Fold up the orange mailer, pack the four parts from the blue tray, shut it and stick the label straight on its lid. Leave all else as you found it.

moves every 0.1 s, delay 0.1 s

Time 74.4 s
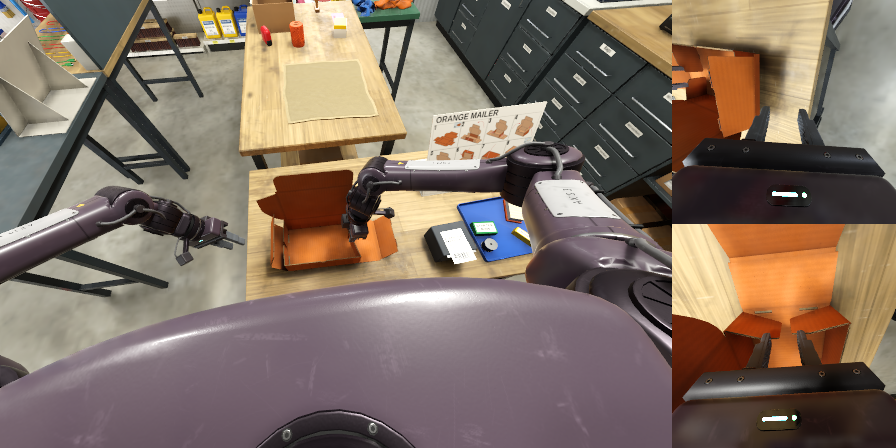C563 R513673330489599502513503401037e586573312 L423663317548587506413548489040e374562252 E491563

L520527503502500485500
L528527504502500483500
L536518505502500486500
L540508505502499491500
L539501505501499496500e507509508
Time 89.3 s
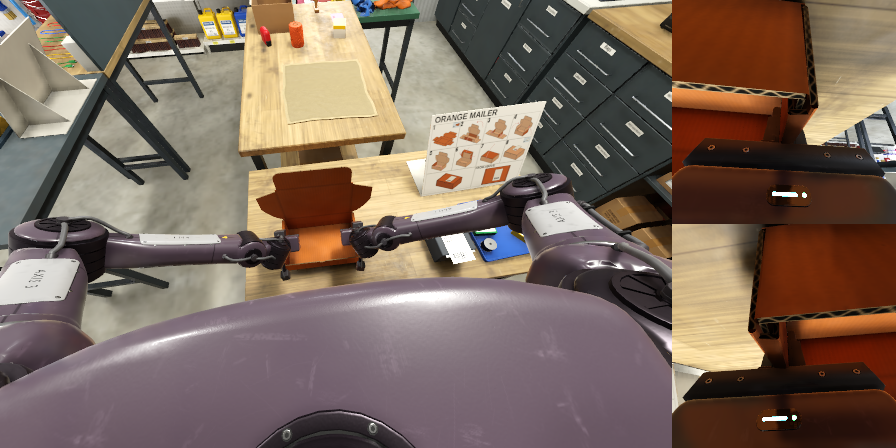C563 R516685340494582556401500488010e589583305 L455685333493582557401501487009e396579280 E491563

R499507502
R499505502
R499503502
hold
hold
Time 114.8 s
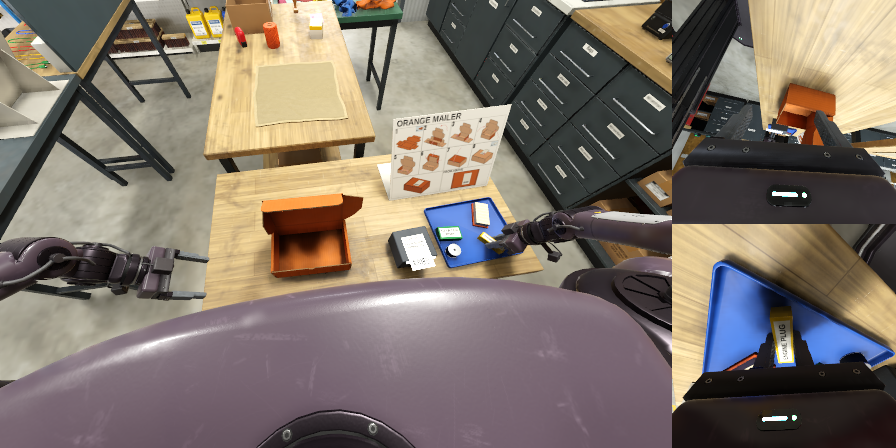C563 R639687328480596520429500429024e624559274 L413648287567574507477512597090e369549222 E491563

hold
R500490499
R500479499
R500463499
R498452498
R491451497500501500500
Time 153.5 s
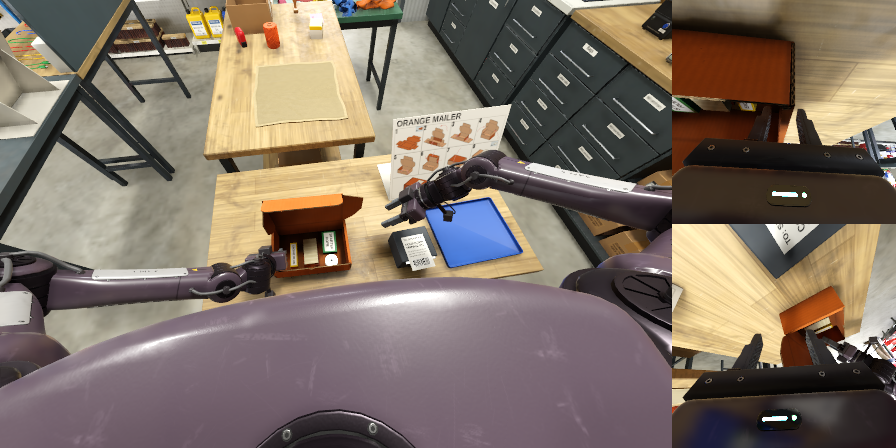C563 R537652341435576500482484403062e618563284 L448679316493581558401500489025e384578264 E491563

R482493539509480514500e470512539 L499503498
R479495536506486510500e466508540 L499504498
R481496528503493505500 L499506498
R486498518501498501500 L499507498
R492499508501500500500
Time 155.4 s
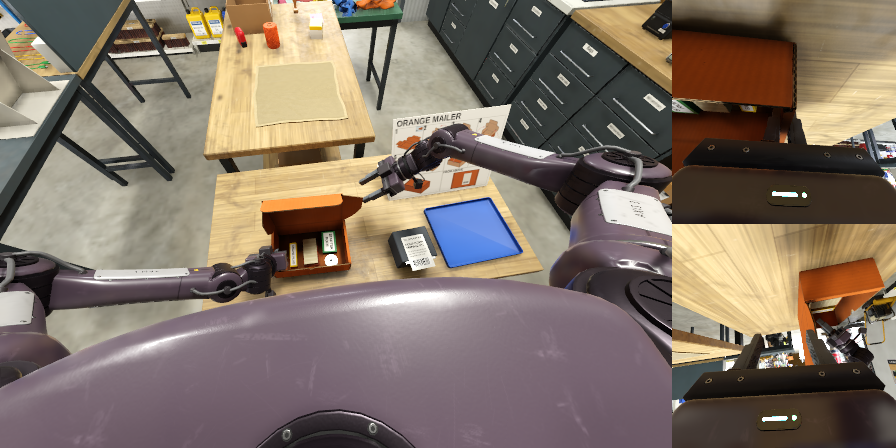C563 R519650354424564491507494400062e605569299 L448680317493581558401500488009e384578264 E491563

R492500459
R483499467 L499507498500500500500
R471499478
R463499489
R462499496500500500468e483508515
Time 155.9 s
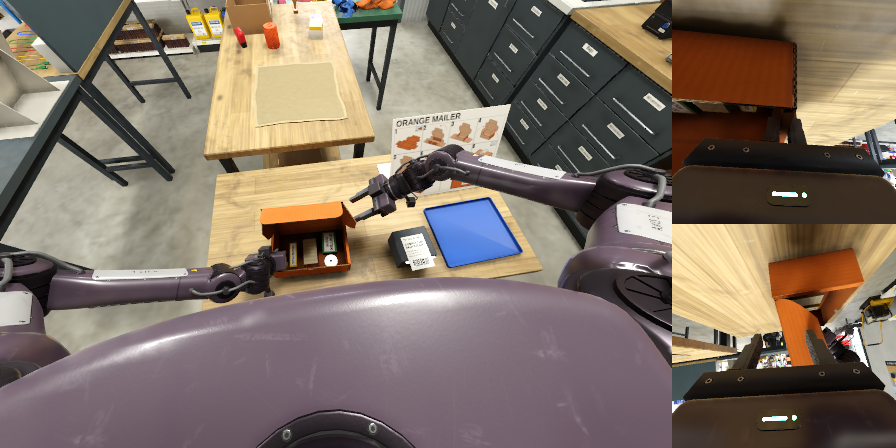C563 R509650338424565490507494400062e607571296 L448680317494581559401501489009e384578265 E491563

R468499502 Le504502505
R476499506501499501500
R486499507502499501500
R493499506502499500460
R498500504501499500468
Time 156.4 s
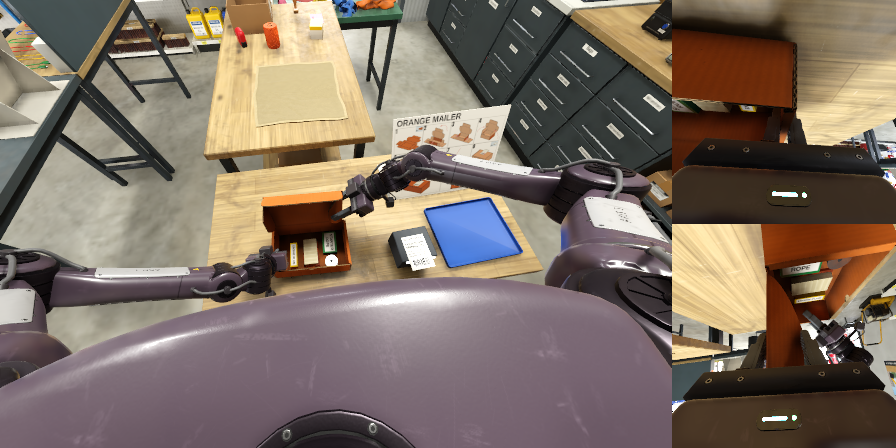C563 R496650340424564490509495401033e601573301 L448680317494581558401500489009e385578265 E491563

R499500501501500500500
hold
R499500499500500500521
L499505498
R500500499500501500540 L499503498500499500500
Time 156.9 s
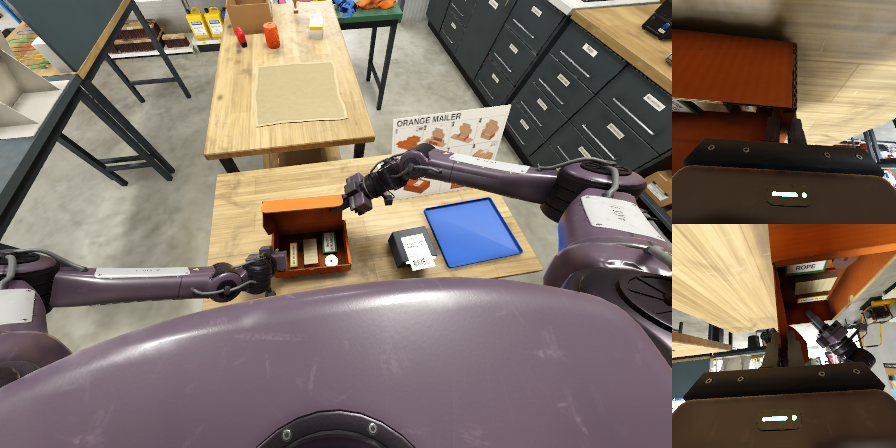C563 R496650341424564490510496401009e600573301 L448680317494581558401500489009e384578265 E491563

R503500497499501500540 L500501498
R507499496498501500540 L500500499500499500521
R516499497498502499540 L500499499
R525499499499502500521 L501497498
R533499506 L501488493
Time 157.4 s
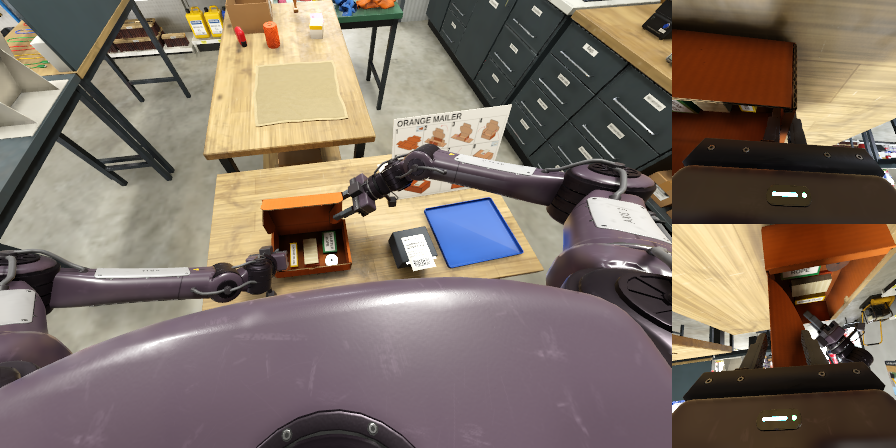C563 R501650340424565490507494400049e605572297 L448679316493581558401500488009e385578265 E491563

R535498512 L501477489500501500540
R528492523 L500469485499505501540
R517487533 L500466485498510502540e483477485
R498484537 L496477490496519503532e483474484
R481483536 L493490496493528504500e486476484
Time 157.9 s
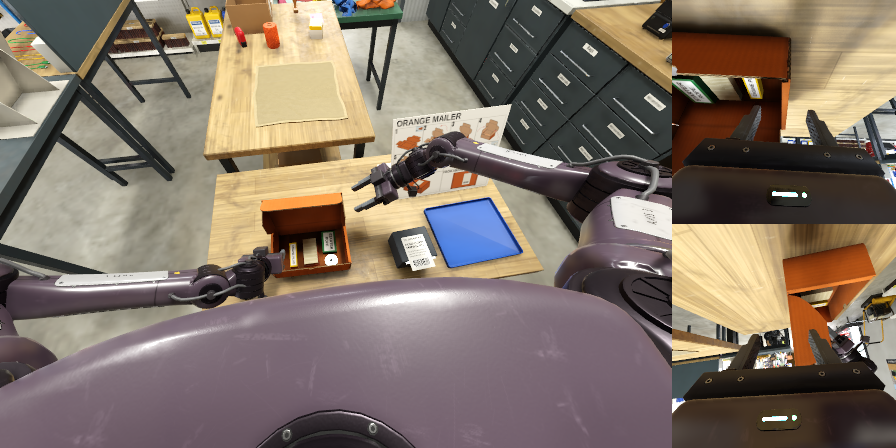C563 R515646352424564491507494400070e603568301 L448665310498582557400498500080e376568258 E491563

R465484524 L491497498492532504500e489477487
R457486511500500499500 L491497498492533504500
R462490501 L491497496491534505500
R473494497 L492497497492534505500
R486497497 L496500500494534504500
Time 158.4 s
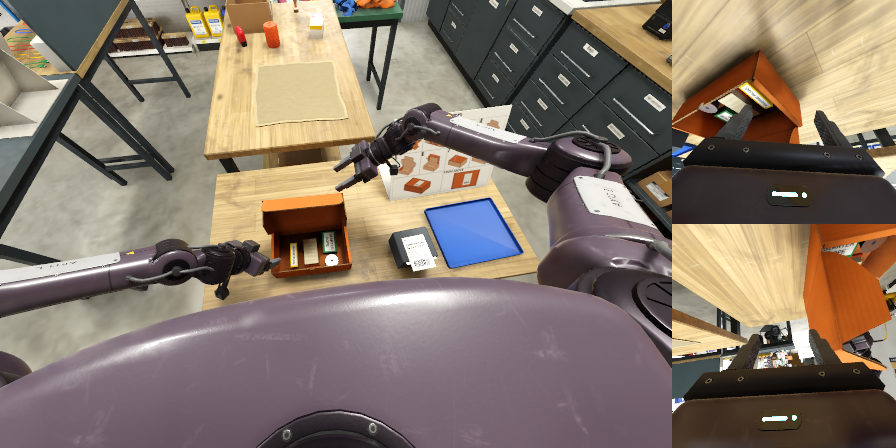C563 R497639361424565490507493400070e592569309 L444663309521591537419494559090e373557252 E491563

L501503503495535502500e505493519
L506506506496535499500
L508509508498533497500
L508511507499528497500
L506512505500522497500e513502525
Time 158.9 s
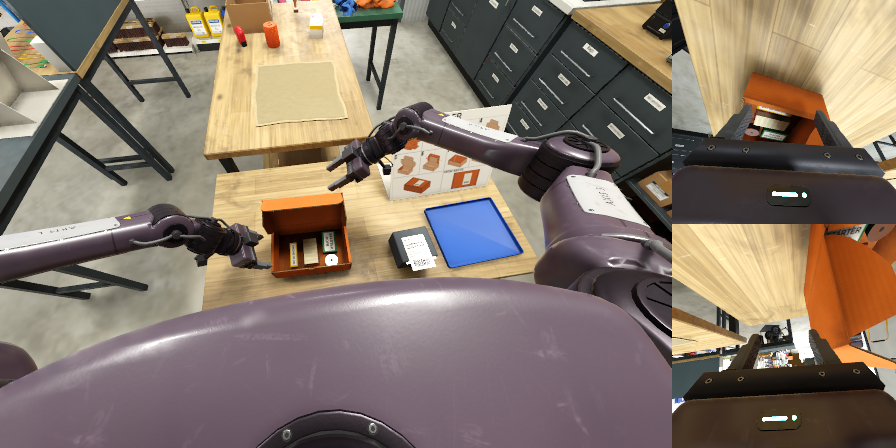C563 R494638361424564490507493400070e591569309 L446666312537592512471499596090e377556263 E491563

L504511502500513498500
L502509500
L501509499500501500500
R500499498 L500510499
L499512499
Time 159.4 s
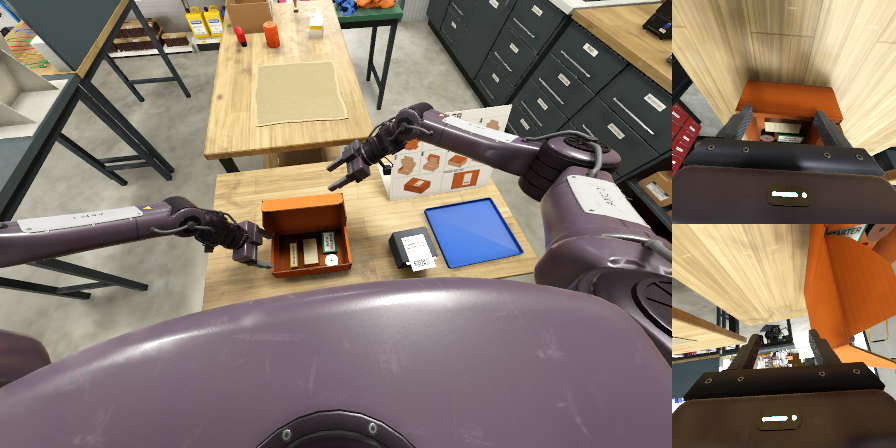C563 R495638361424564491507494400070e591569309 L447671314541591505488500599090e380558269 E491563

L499514499
L499515498
hold
hold
hold
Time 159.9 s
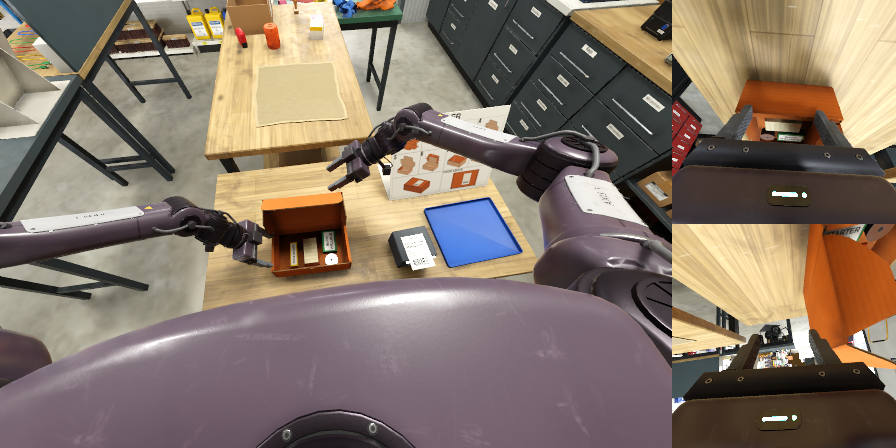C563 R494639362424564491507494400070e591569311 L447671315543590505488500599090e380558270 E491563

hold
hold
R501500501
R501500502
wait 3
R499500493501500498500
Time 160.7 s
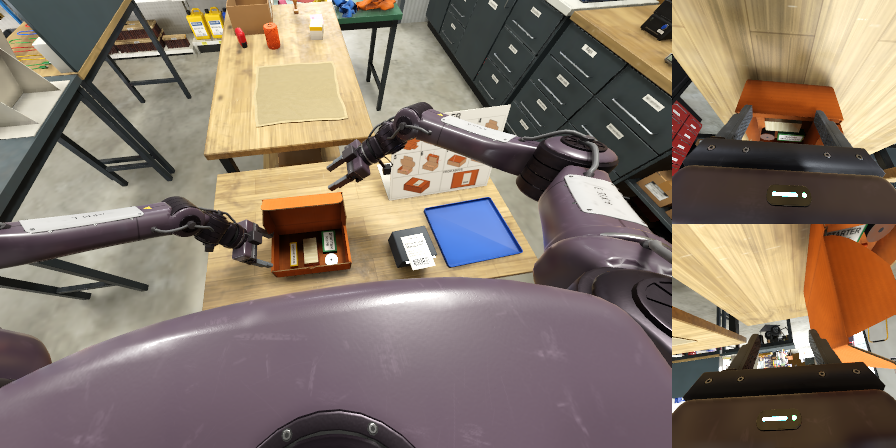C563 R495639362424564490507494400070e590569311 L447671315543590505488500599090e380558270 E491563

R497499485502499495500
R495498476504497492500e507492499
R493499470505497490500e507491499
R493501465504498490500e506495498
R493504460503498489500e502499499
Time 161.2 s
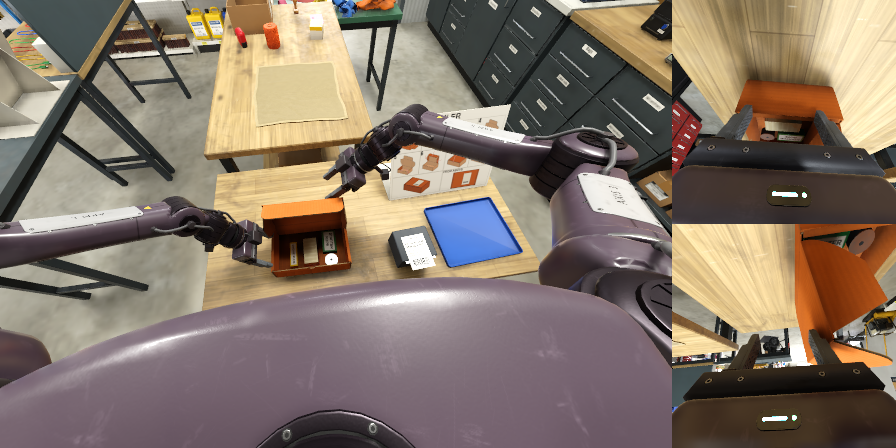C563 R492638348435576493510499401070e595566309 L447671315543590505488500599090e380558270 E491563

R493510453502498489500e501501499
R494515447501499490500e499504499
R497518446500500491500e500507498
R499519448500500493500e500509497
R502518453497500496500
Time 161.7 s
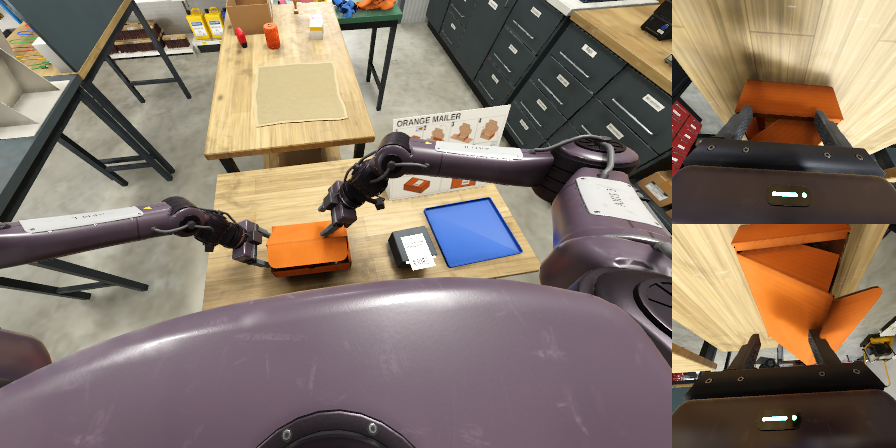C563 R490646321450586495511501401070e595569308 L447671315543590505488500599090e380558270 E491563

R503516462496500498500
R504519477500500500500
R502521490506500501500
R500520502510500501500
R499518511511500502500
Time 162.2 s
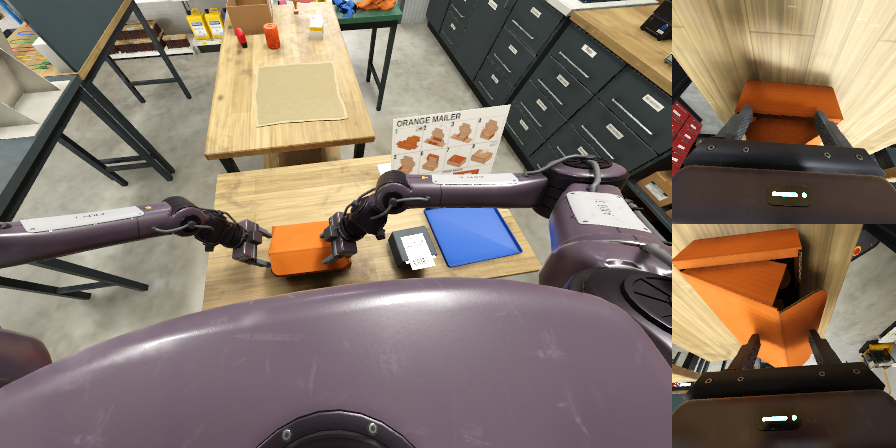C563 R490656310450587500511506401070e597575304 L447671315543590505488500599090e380558270 E491563

R498516516506500501500
R499513516
R499511513502500500500
R500511506505500500500
R500511499510501501500
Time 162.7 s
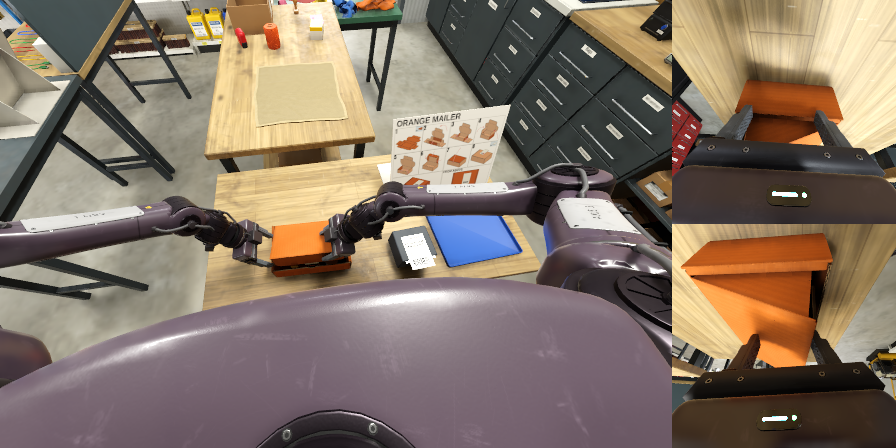C563 R490663315449586506512514402071e596578304 L447671315543590505488500599090e380558270 E491563

R501513494510501501500
R502511488500500500500
R503510483488500499500e495500504
R502510486483500498500
R501510491483499497500
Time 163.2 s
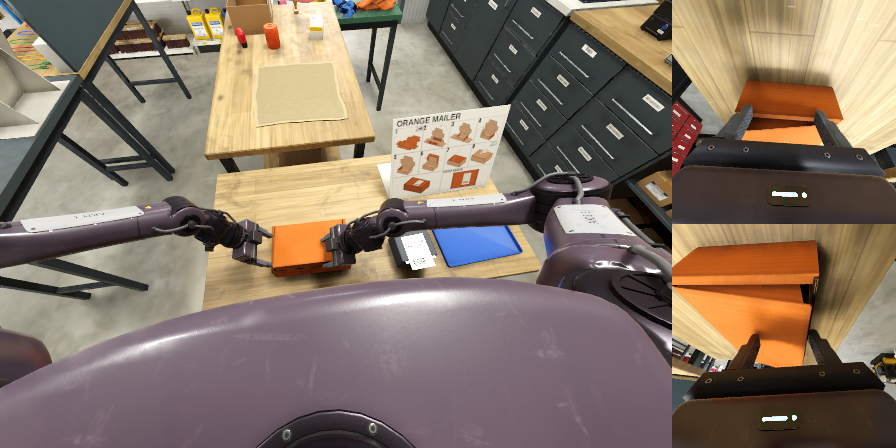C563 R491668310449586503511510401070e596579302 L447671315543590505488500599090e380558270 E491563

R500508497488500498500
R500507498493500499500
R500505499496500500500
R501506499
R501506499498500499500
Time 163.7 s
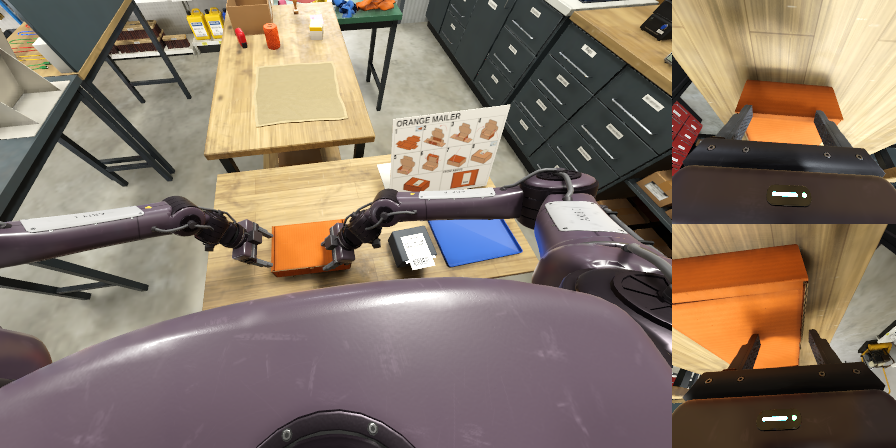C563 R491670309450586493511499401070e593580304 L447671315543590505488500599090e380558270 E491563

hold
hold
R504499500498500499460 L498511498
R508490500497500499460 L495506498500499503460
R515476502497502501460 L488495498500499502460
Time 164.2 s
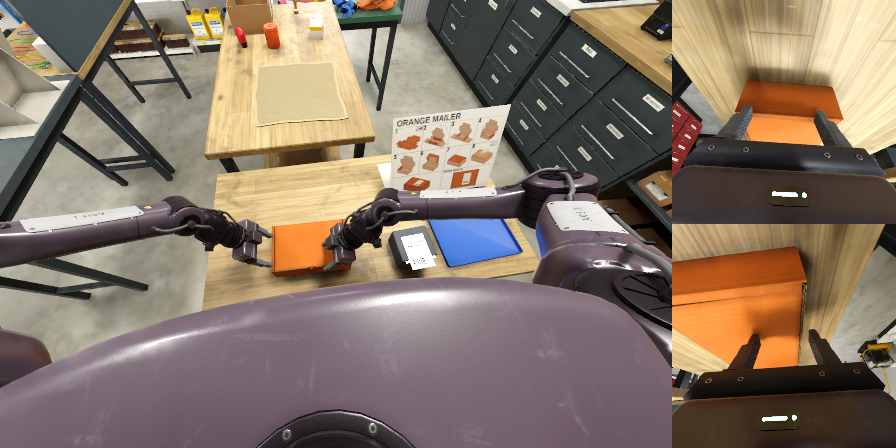C563 R493668309451587492511497401070e595579303 L447671314543590505488500599090e379558269 E491563

R520467503497506504500 L481483498500499499460
R523473502496514509466 L476469498501500495460
R526485502493521513500 L470465498501500492460
R527493504491526515500 L475473499501500493460
R528498507490528517500 L483483501501500495460
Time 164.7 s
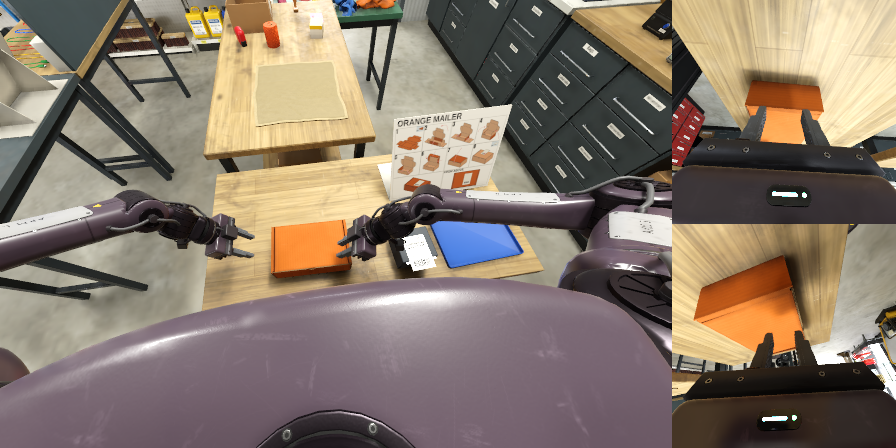C563 R505657311435576500482485403030e614571287 L433657314551586506488500599042e373551255 E491563

R529499510490529518500 L491492502500500497460
R530499510490530518500 L497498501500500499473
R530499509490529517500
R530499508490529517500
R530498507490529517500
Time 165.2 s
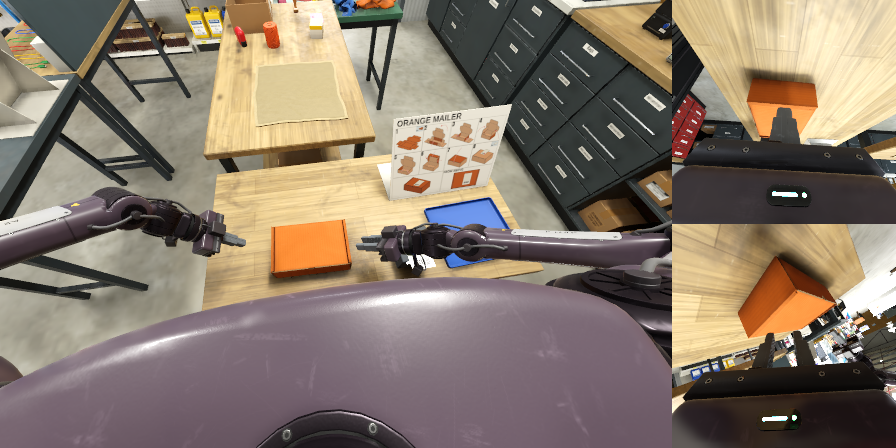C563 R521656316421555529444455431026e624565270 L431655314553585507488500599000e372551252 E491563

R531499508491529517500
R531500509491529517500
R532500509490528517500
R533499509490529517500e499506497
R534499509490530517500
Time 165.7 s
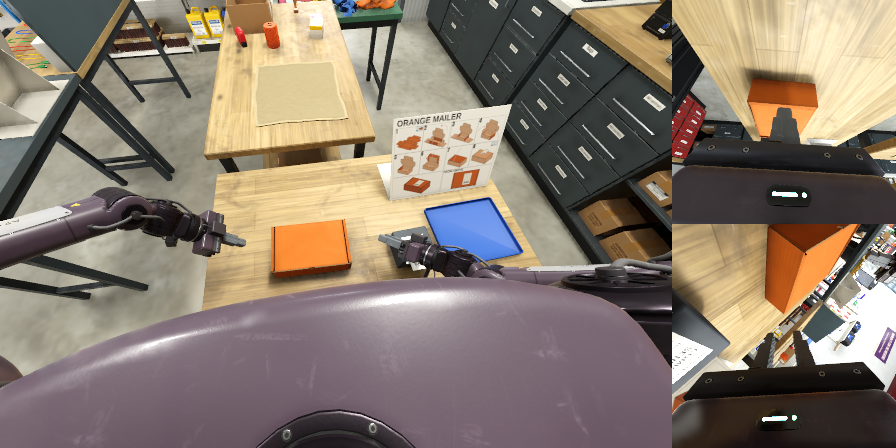C563 R539656321431539561437425477026e626565265 L431656314553585507488500599000e372551252 E491563

R534500508490530517500
R534501507490529517500
R533501507491529516500
R534501507491529516500
R534502506490529516500
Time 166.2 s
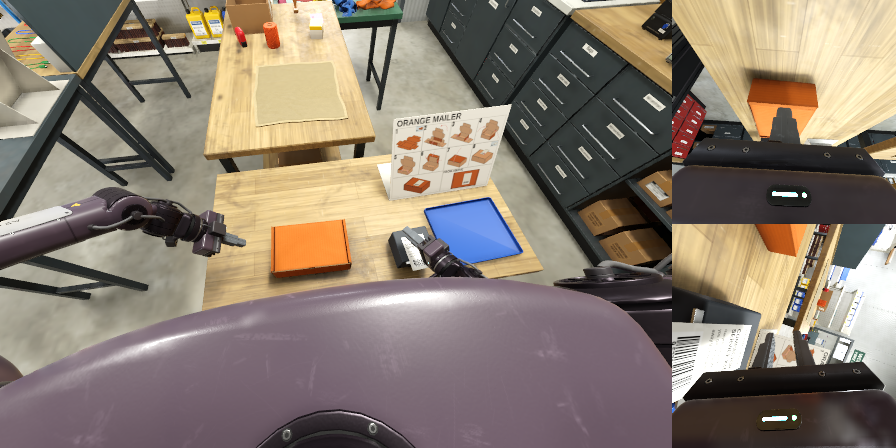C563 R558656325461536585465409522026e625569262 L431656314553585507488500599000e372551253 E491563

R532502505491527515500
R523501504494520511500
R514501502496513507500
R506500500498506504500
hold
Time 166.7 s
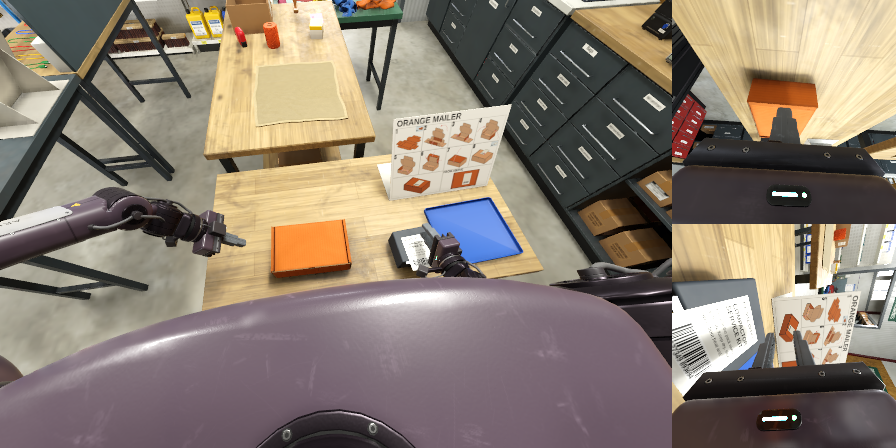C563 R569657327482540590492409540026e625569261 L431656314553585507488500599000e372551253 E491563

hold
R500500499
hold
hold
L499500499
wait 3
B496500500
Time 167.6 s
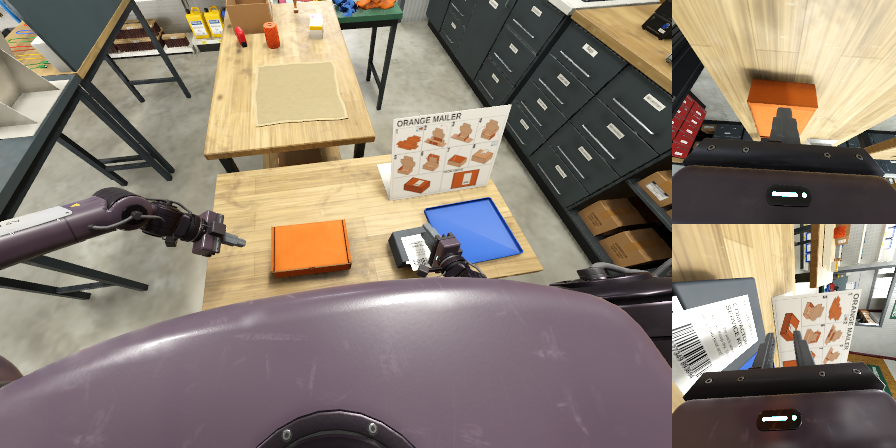C563 R569657327482540590492409540026e625569261 L431656314553585507488500599000e372551253 E491563

B485500500
B471500500
B457500500
R501497493 B448500500
B443500500
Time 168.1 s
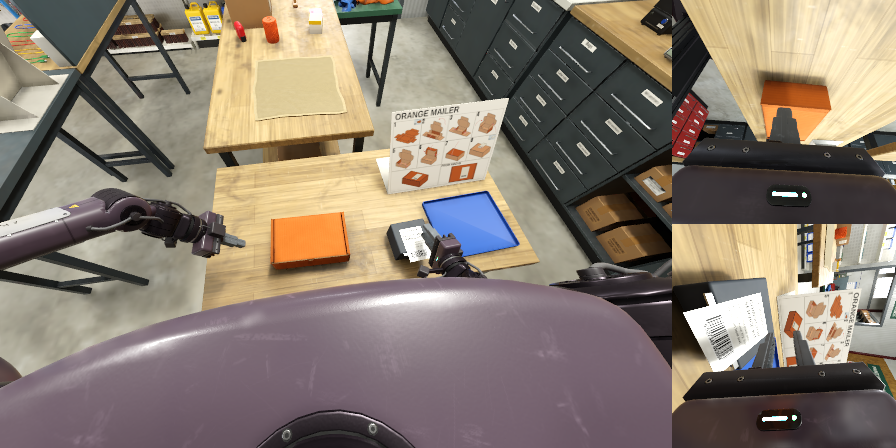C563 R570657325482541590492409540026e626569256 L431656312553585506488500599000e372551246 E491563

B445500500
B451501500
B462501500
B475500500
B490500500
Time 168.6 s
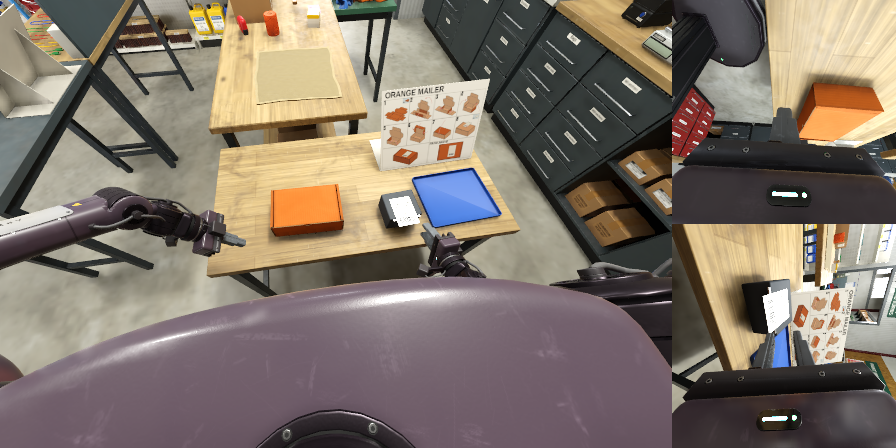C562 R569657329482540590492408539026e625570263 L430656316553585507488499599000e372551254 E491563

hold
hold
hold
hold
hold
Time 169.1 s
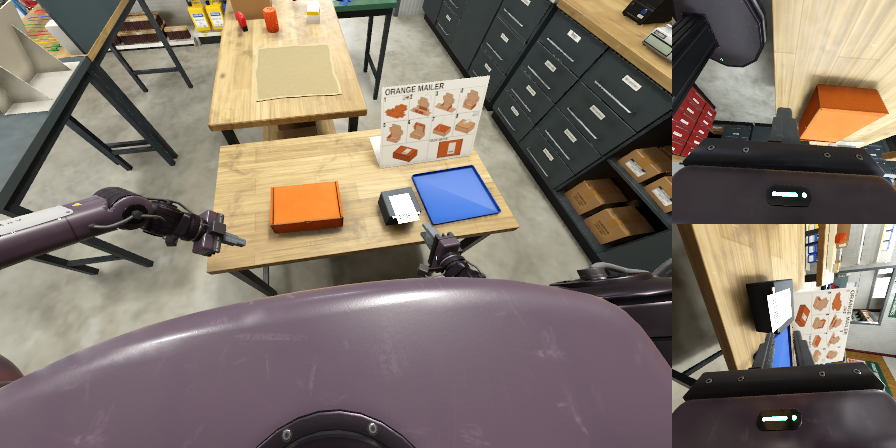C563 R569657327482541590492409540026e625569260 L431656314553585506488500599000e372551251 E491563

hold
hold
hold
hold
R498505503502500500500
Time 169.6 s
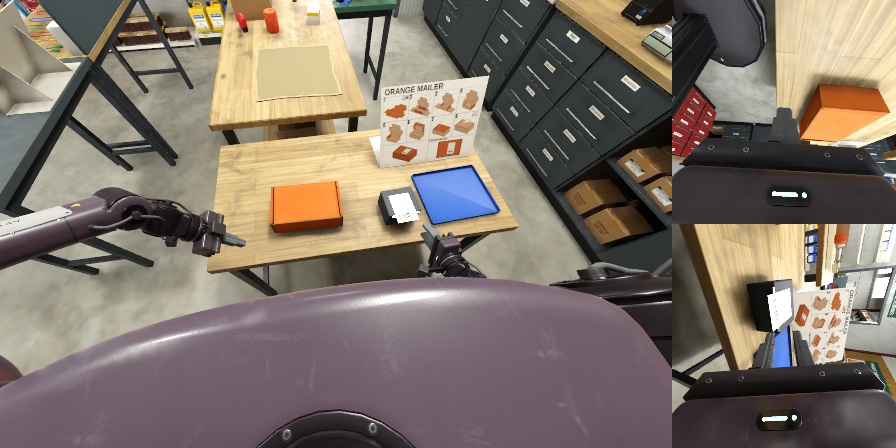C563 R569657327482540590492409540026e625569261 L431656314553585507488500599000e372551253 E491563

R496510506505500501500
R494516510508500502500
R492521514509500502500
R491521516509500502500
R492517515508500501500
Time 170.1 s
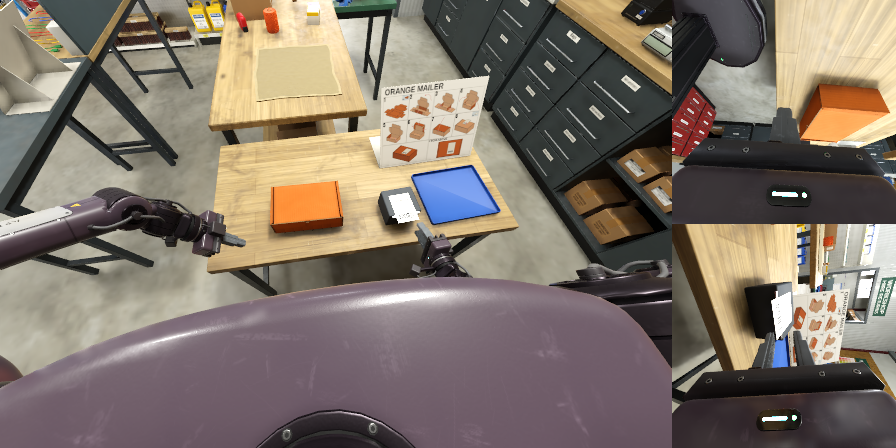C563 R566665333481529594495404528026e617586262 L430656314553585507488500599000e372551253 E491563

R494512513506500501500
R497506513
R497502514502501500500
R498501513502501500500
R498501511
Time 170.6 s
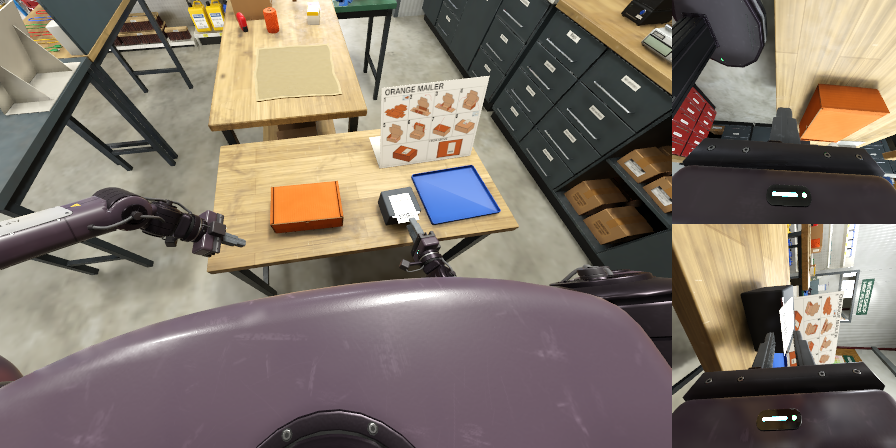C563 R563670341481520596496402520026e611593264 L431656314553585507488500599000e372551253 E491563

R499500508501500500474
R499500503
hold
hold
hold
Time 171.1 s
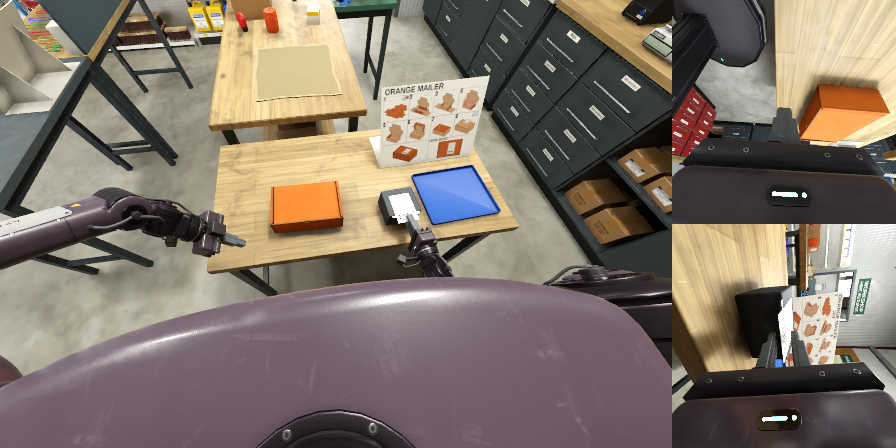C563 R563670344481519596496402519005e611594264 L431656314553585507488500599000e372551252 E491563

hold
hold
R501501498
R501497498
R501490496
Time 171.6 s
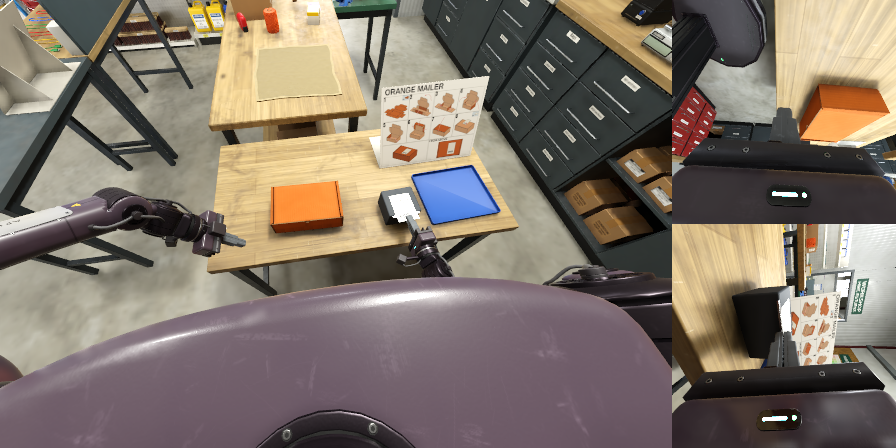C563 R563670345481518596496402518000e611593264 L431656314553585507488500599000e372551253 E491563

R501482495e510486503
R501475493e512482503
R502470494501500501500e514480501
R501472494
R499478496502499500500
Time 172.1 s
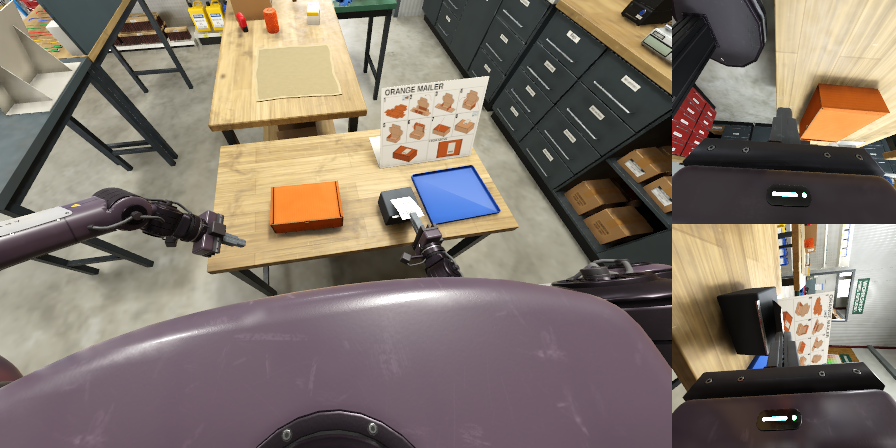C563 R564658342481519596497402518000e618584264 L431656314553585507488500599000e372551253 E491563

R493488498
R483497500
R467500501500499500500
R455500502500498500500
R449500502
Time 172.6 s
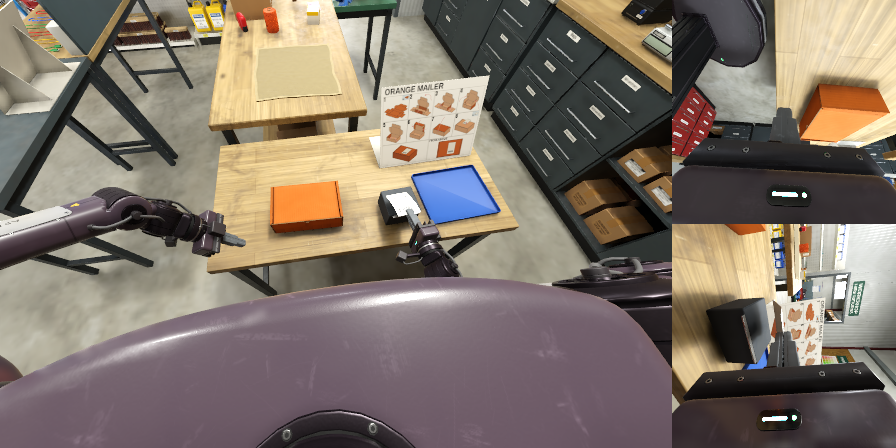C563 R553654342479518596496402517000e614589265 L430656314553585507488500599000e372551252 E491563

R448500502500498500500e476525509
R447500502500498500500e473524511
R447501502500498500500e470525509 L501499500
R446501502500498500500e468525508 L504499507500499500500
R446500502500498500500e466523508 L509499516500498500500
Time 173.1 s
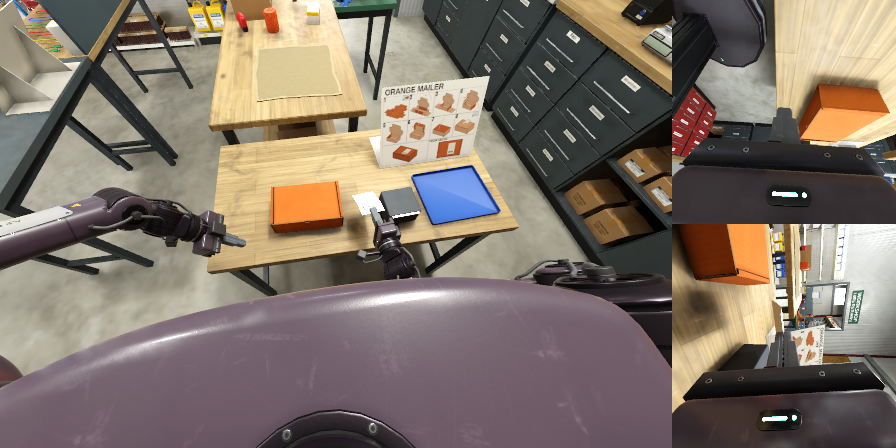C563 R523655344476517596495402517000e599603270 L431656315553585507487500599000e372551254 E491563

R447500502500498500500e464521507 L516499531500497500500
R447501503500498501500e462519506 L522498543500495500500
R447501503500497501500e460517505 L526498550500494500500
R447500502e459515505 L527498551500494501500
R448500501500498500500e457512505 L527497551501495501500
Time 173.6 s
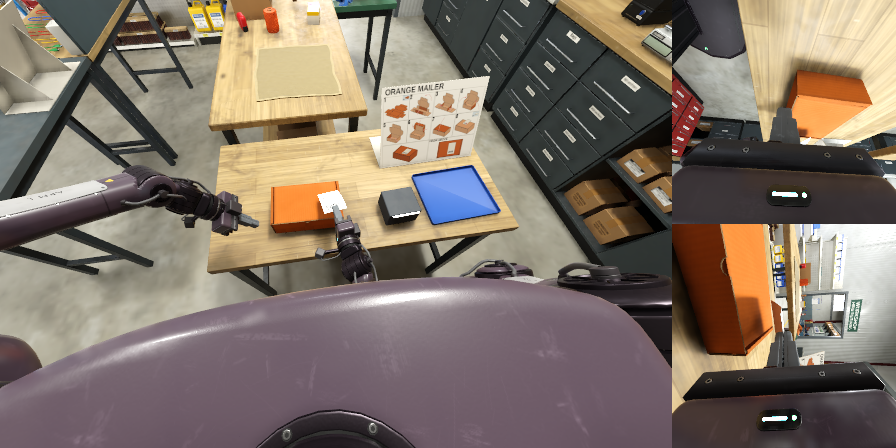C563 R493655346472517595495401516000e577614272 L441656336552584511479500598000e382554272 E491563

R449500501500498500500e457509504 L525498549501495500500
R450500501499498500500e457506502 L524498548500494500500
R453500502499498500500e458503501 L524497546500494500500
R465499501e467500501 L519497535501496501500
R478499500500499500500 L512499521501497501500
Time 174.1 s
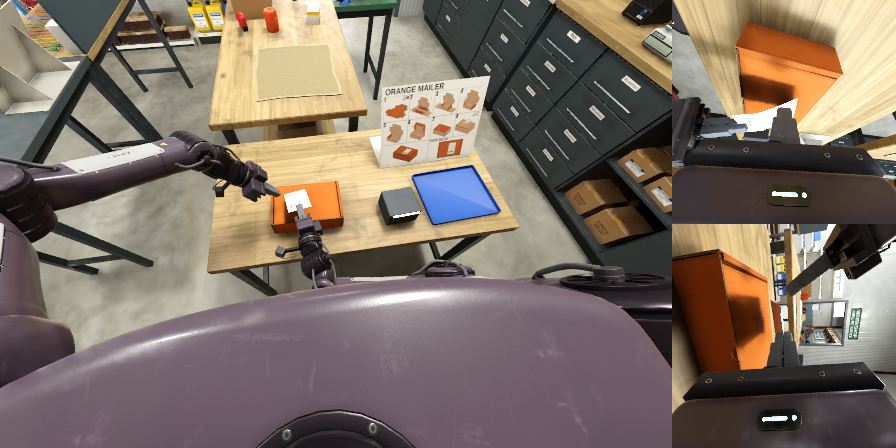C563 R466655347469517594495402517000e555617273 L455655363551585516470501595000e399558289 E491563

R490499499 L506499509
R498499498
hold
hold
hold
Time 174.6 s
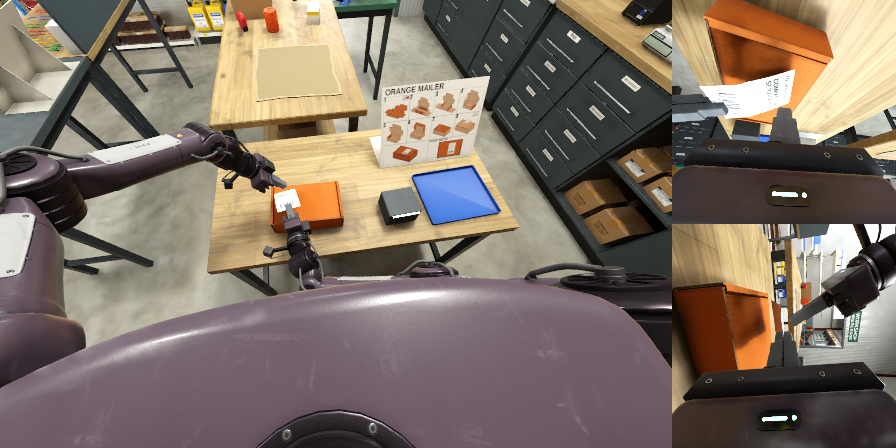C563 R461655347469518593494402517000e552617273 L456655367550585517468500595000e400558291 E491563

hold
R502499499 L501499499
R502499498
hold
hold
hold
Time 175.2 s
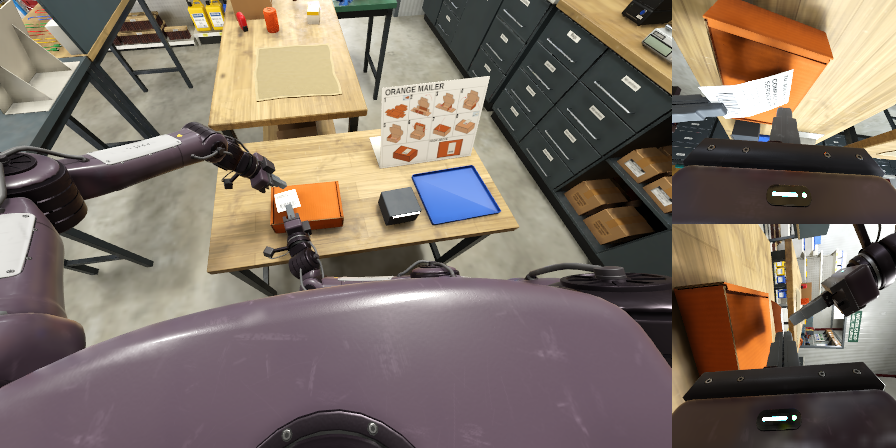C563 R462655347469518593495402517000e552617273 L456655367550585517468500595000e400558290 E491563

B500502495
B499506481
B499511464
B499515451
B499517446
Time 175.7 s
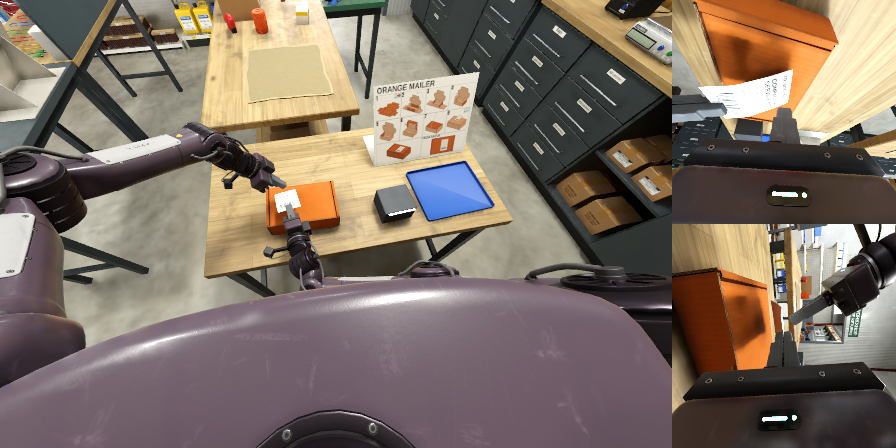C563 R462655347469518593495402517000e552617271 L456655367550585517468500595000e401558292 E491563

B499516449
B499512462
B500506481
hold
hold
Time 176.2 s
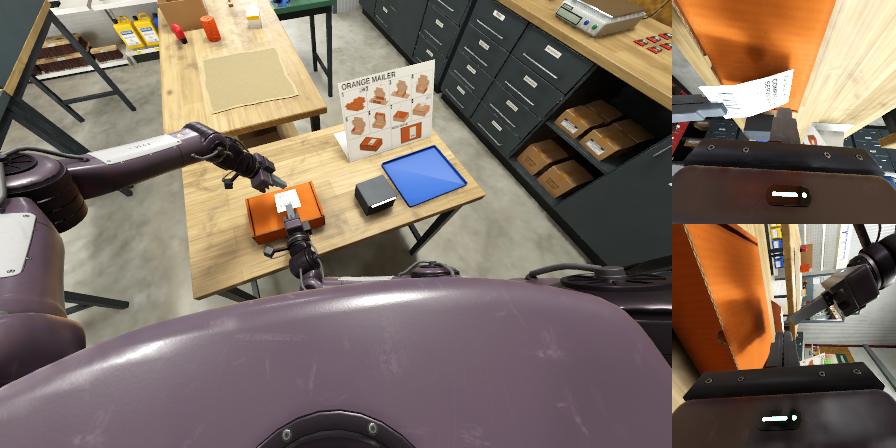C563 R462655347469518593494402517000e553617273 L457655367550585517468500595000e401558291 E491563

hold
hold
hold
R500510500 L500507498
R499519501 L500517498
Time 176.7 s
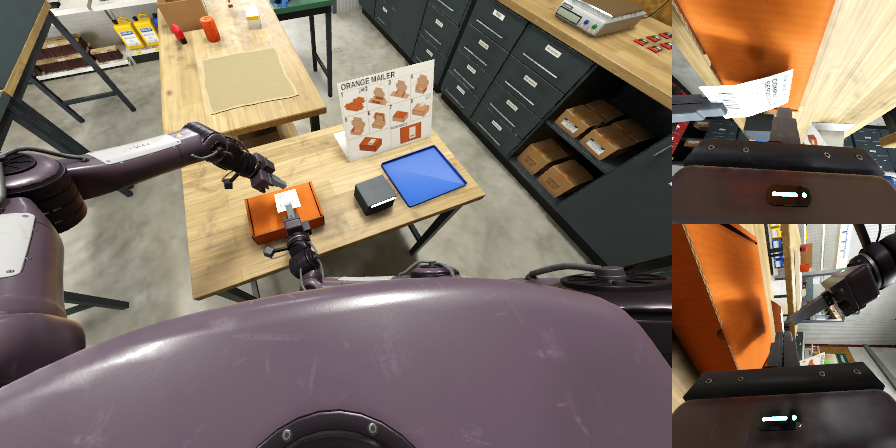C563 R462656347469517593495402517000e551617272 L456655367550585517468500595000e401559291 E491563

R499519500 L501527499
R501516498 L501532499
R502513497500499500500 L501526498
R502509497 L501516499
R502506497 L501507499
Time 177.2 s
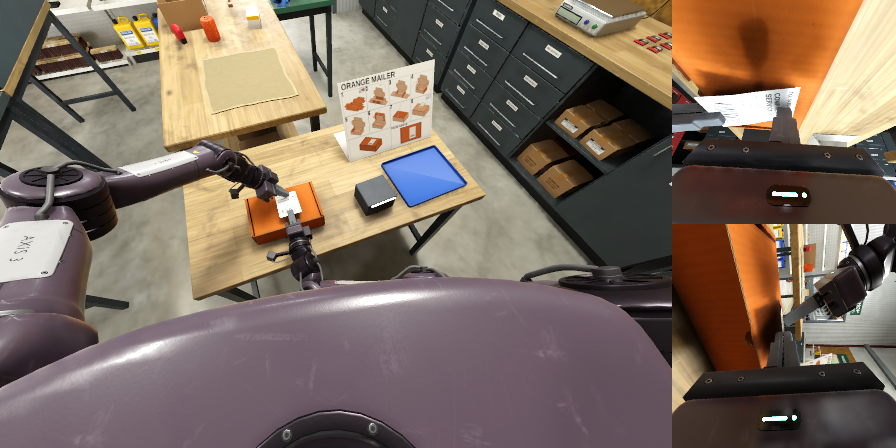C563 R462666347468517593494402516000e547617269 L456669367551585517468500595000e406567292 E491563

R501504497 L501507498
hold
R500499499
R500497499
R500496499500500500512
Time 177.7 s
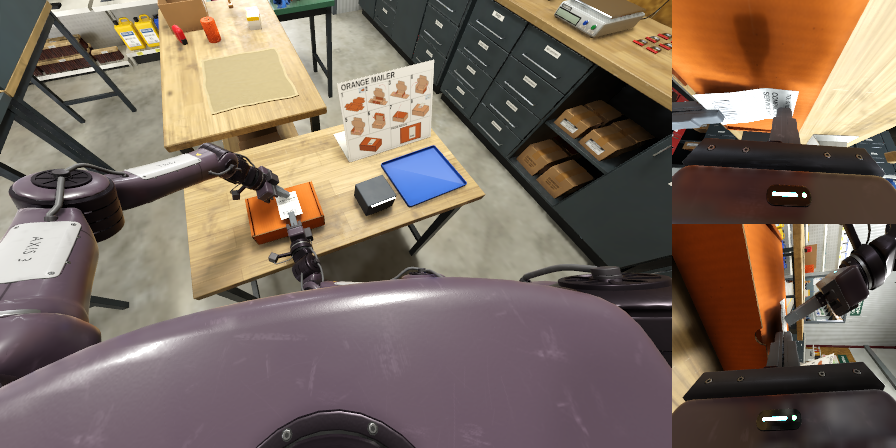C563 R461667347468517593494402516000e546618270 L456669368551584517468500595000e406568293 E491563

hold
hold
hold
hold
hold
